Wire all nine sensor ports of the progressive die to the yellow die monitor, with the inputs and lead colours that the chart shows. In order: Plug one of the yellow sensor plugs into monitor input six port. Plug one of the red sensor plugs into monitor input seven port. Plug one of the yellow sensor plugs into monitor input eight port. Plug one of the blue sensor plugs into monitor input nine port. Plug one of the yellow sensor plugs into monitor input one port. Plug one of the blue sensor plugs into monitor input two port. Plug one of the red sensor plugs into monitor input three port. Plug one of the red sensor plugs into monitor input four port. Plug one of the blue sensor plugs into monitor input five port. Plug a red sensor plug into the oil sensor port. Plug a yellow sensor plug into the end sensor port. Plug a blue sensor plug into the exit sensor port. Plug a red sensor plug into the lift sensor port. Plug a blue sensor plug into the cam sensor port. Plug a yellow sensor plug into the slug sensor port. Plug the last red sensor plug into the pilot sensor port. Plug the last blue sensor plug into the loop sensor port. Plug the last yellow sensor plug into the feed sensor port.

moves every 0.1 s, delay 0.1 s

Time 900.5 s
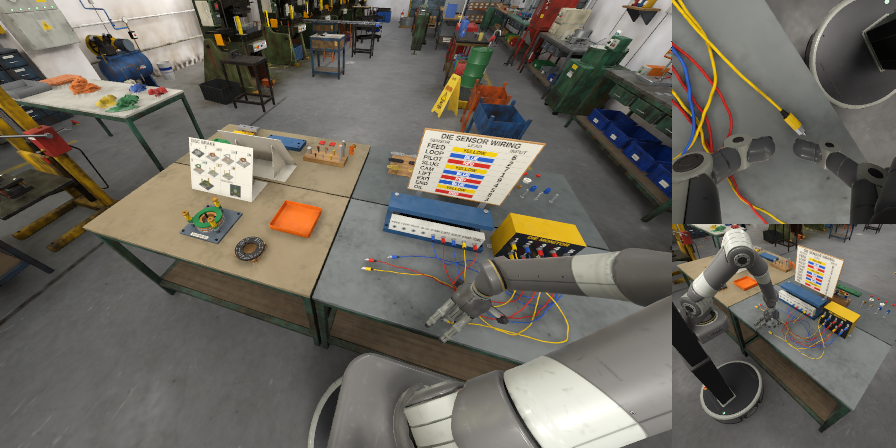C547 R611705327500600500417500445021t500477658i530624657m500521660r470625657e614553274

R505528492
R503527494t500499500e510517512
R502522497501499499500e508514511
R501515499e504509510
R500509500500500500500e501506507
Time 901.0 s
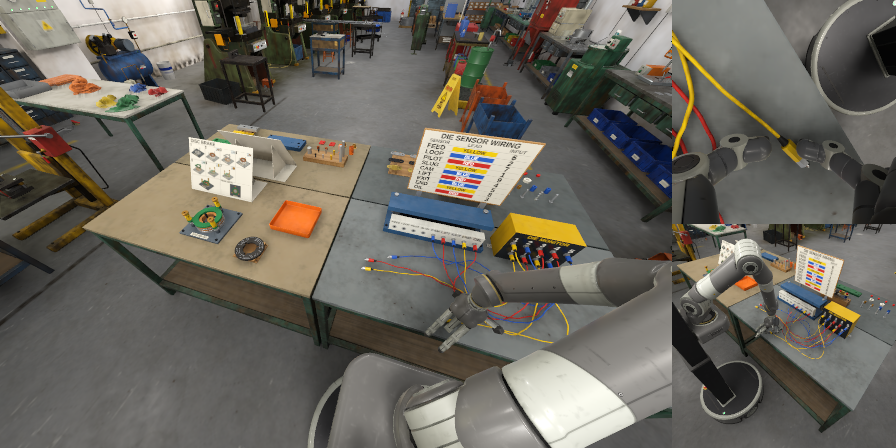C548 R612718325500600500418500443026t500474658i530624657m500523660r470625657e619562280

Re500503503
R500502500
Rm500501501
Rt500499501
Rt500504501m500497501
Rm500496501
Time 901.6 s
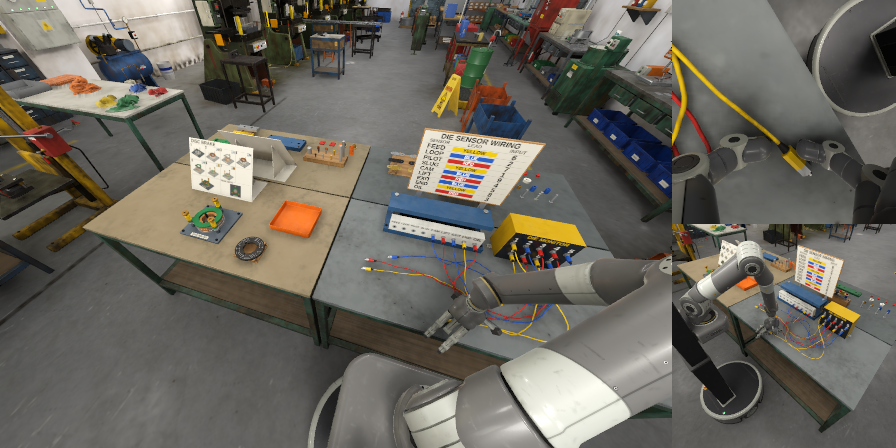C547 R613719325500600500418500443025t500475657i530624657m500523659r470625657e619562281

Rt500504501
Rt500503501m500496501
Rt500503501m500496501
Rm500496501
Rt500503500m500495500
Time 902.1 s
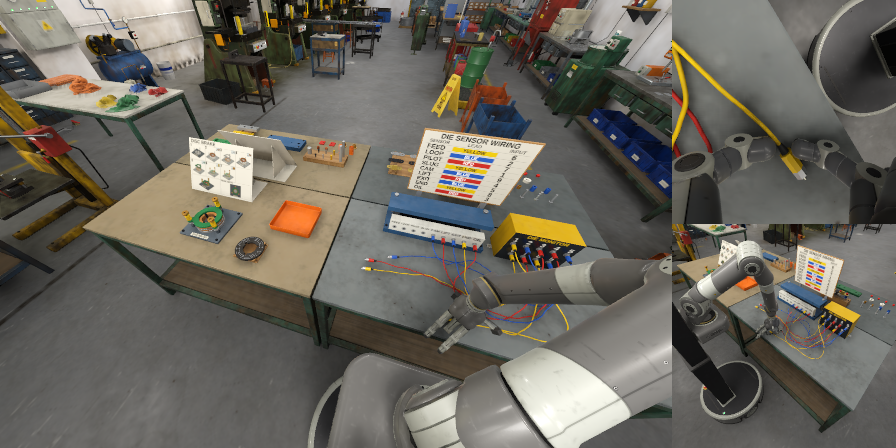C547 R613719325500600500418500443014t500480658i530624657m500517660r470625657e619562281

Rt500503500m500495500
Rt500504500m500495500
Rm500496501
Rt500504501m500501501
hold
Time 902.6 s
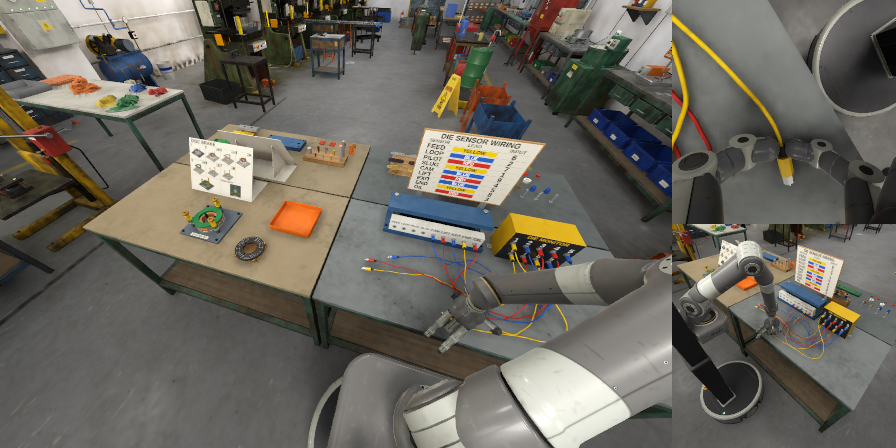C547 R613719325500600500418500443004t500484657i530624657m500511659r470625657e619562281

Rt500500499i500500501m500497499r500499501
Rt500503498i500495505m500491496r500495505
Rt500506496i500493506m500486493r500493506
Rt500507496i500491508m500487493r500492507
Rt500507497i500491507r500491507
